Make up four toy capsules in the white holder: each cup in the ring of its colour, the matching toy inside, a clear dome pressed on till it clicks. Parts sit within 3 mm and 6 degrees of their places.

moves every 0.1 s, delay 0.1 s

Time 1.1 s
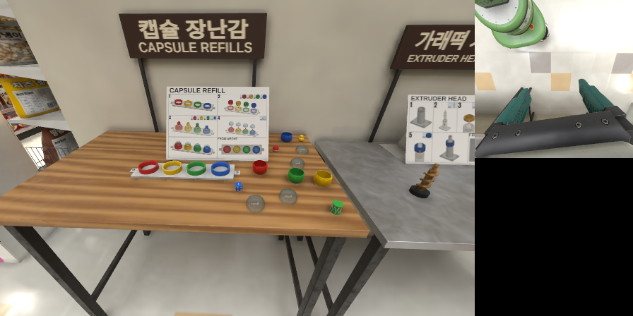C531 R478559200500600500401500485094e505521124 E491531

hold
B502500500
B506500500
B511500500
B516500500
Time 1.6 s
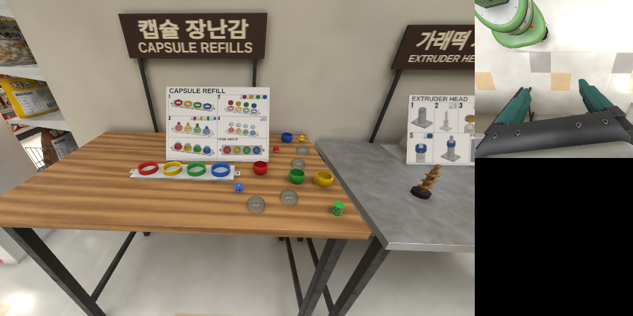C531 R478559200500600500401500485094e505521123 E491531

B522500500
B527500500
B531501500
B535501501
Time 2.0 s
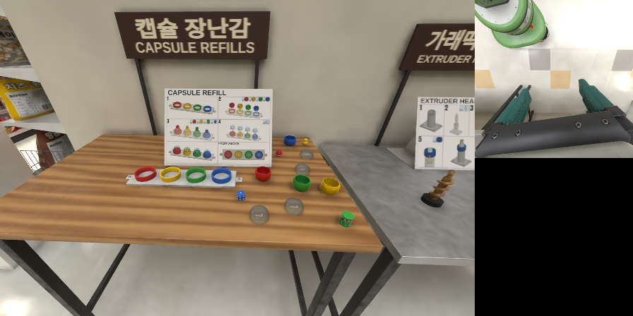C531 R478559200500600500401500485094e505521122 E491531

B540500501
B543500500
B545500500
B546500500
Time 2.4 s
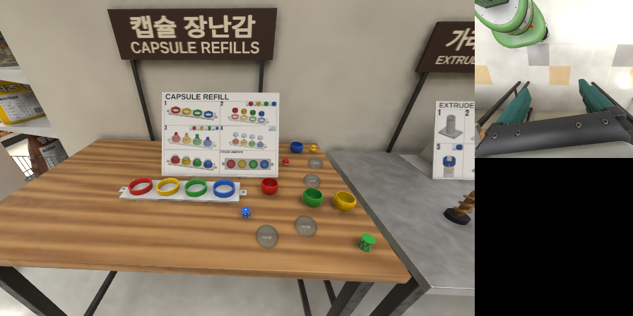C531 R478559200500600500401500485094e505521122 E491531

B548501500
B549501501
B548500501
B547500500
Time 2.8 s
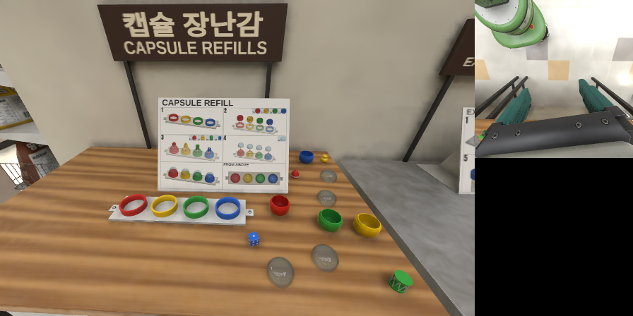C531 R478559200500600500401500485094e505521121 E491531

B545501500
B543501500
B541500500
B537500501
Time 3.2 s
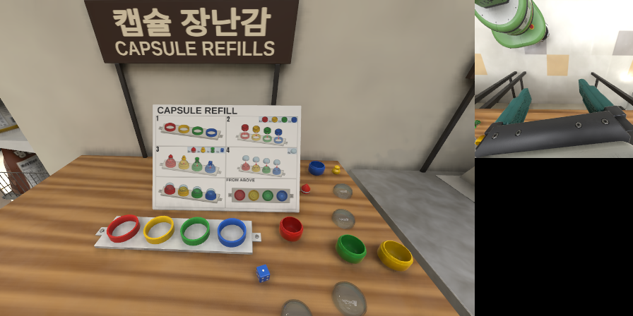C531 R478559200500600500401500485094e505521122 E491531

B533500501
B529500500
B524500500
B518500500
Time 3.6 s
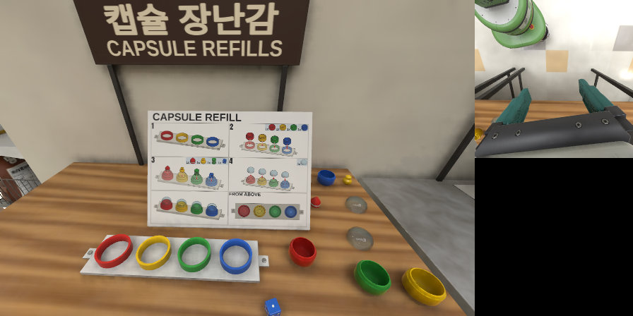C531 R478559200500600500401500485094e505521123 E491531

B513500500
B508500500
hold
hold
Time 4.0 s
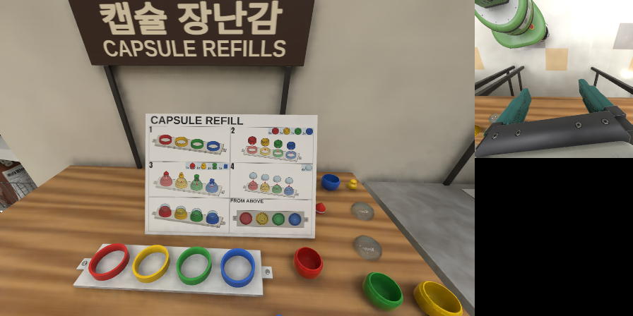C531 R478559200500600500401500485094e505521124 E491531

hold
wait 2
Re500498500
Re500497499
Re500497499
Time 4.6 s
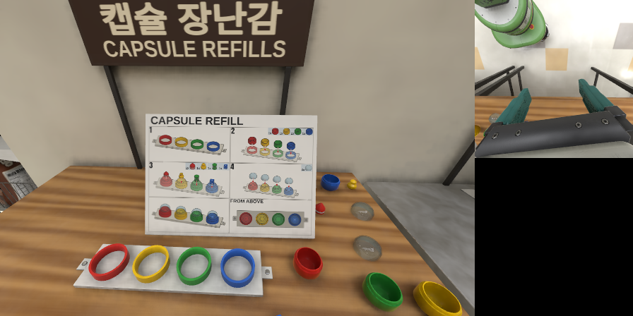C531 R478560200500600500401500485094e505521124 E491531

R500501500e500497499
Re500496499
Re499495499
Re499495499
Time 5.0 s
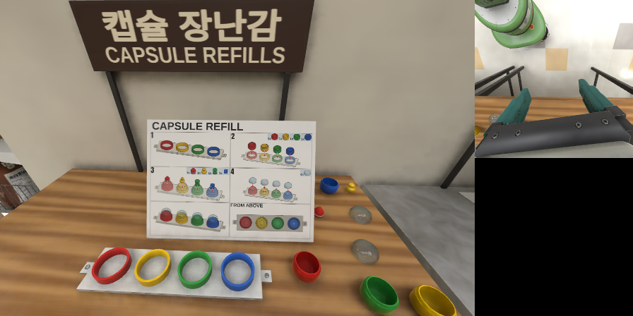C531 R478564200500600500401500485094e505523124 E491531

Re500494498
Re500494498
Re500492499
Re501493498
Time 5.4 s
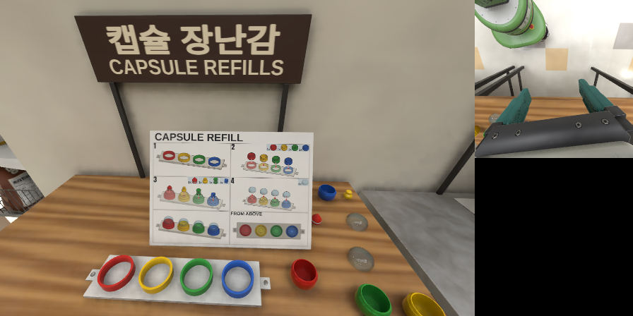C531 R478572200500600500401500485094e504529123 E491531

Re500493498
Re500492498
Re501491498
Re501492499
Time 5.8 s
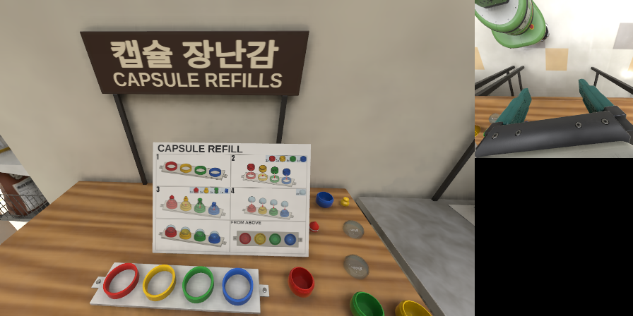C531 R478580200500600500401500485094e505534122 E491531

Re501492499
Re501495500
Re501498500
Re501495500
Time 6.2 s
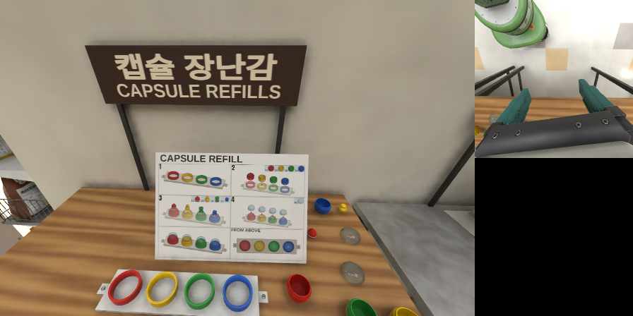C531 R478587200500600500401500485094e505537122 E491531

Re502491500
Re502491500
Re502491500
Re502491500
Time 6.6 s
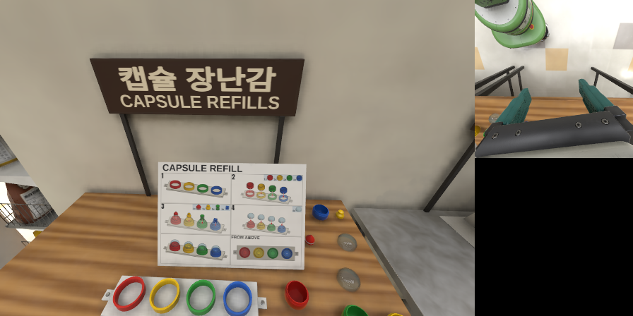C531 R478596200500600500401500485094e506544122 E491531

Re502492500
Re502493500
Re502493500
Re502493501
